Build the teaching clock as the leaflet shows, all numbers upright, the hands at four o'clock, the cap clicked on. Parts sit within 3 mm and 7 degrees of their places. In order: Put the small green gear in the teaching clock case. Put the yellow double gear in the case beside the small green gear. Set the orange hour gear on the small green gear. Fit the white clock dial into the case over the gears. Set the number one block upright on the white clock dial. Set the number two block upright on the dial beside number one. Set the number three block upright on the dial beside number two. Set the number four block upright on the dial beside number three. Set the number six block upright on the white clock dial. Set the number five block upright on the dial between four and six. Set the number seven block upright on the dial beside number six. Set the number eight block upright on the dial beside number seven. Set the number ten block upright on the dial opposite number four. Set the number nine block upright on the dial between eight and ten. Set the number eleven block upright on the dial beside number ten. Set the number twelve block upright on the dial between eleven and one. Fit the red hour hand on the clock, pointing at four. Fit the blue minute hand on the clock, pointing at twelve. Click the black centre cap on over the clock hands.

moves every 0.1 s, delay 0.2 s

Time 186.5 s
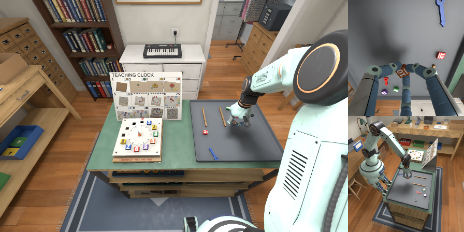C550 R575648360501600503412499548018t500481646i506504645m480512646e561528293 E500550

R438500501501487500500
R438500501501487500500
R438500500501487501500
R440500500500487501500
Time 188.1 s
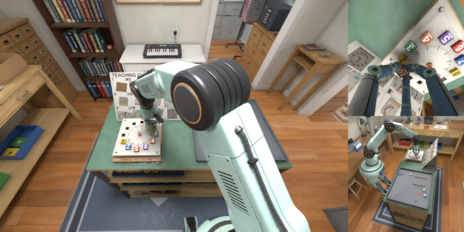C550 R466648360501600508404503471018t500481646i507504646m480512646e512542295 E500550

R442506501501488500500
R456516501501491500500
R473525500501494500500
R487523500
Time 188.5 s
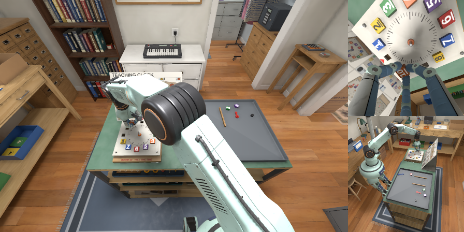C550 R442649359500600510411505455018t500481646i507504646m480512646e497556296 E500550

R496516501
R500508501
hold
R501500500
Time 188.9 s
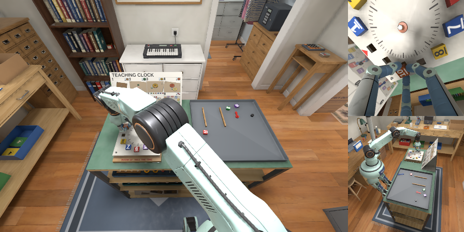C550 R431658359500599510415506448018t500481646i507504646m480512646e491566297 E500550

hold
hold
R500501500498500500500
R500503500497500500500t501509496i494498497
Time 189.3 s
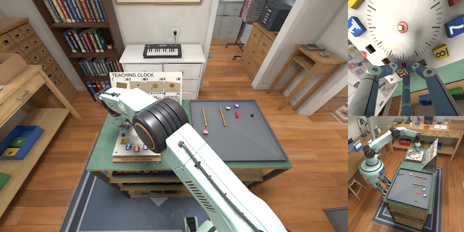C550 R432659359500599511414505448018t500481646i507504646m480512646e492566297 E500550

R500504500
R500505500499500500500
R500505500
R500505500
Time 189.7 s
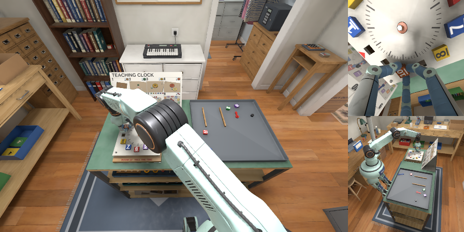C550 R432660359500600508414504448018t500481646i507504646m480512646e491568298 E500550

R500503500
hold
hold
Rt500506497i495498497m507493496
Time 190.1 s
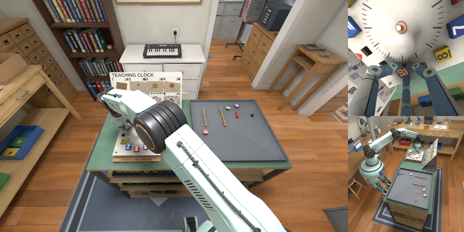C550 R432662359500600507414504448018t500481646i507504646m480512646e491569299 E500550

Rt500502499i498499499m503498499
Rt500499500i501501500m499501500
Rt500497500i503502500m498502500
Rt500495500i505503500m496502500
Rt500493500i515509500m494503500
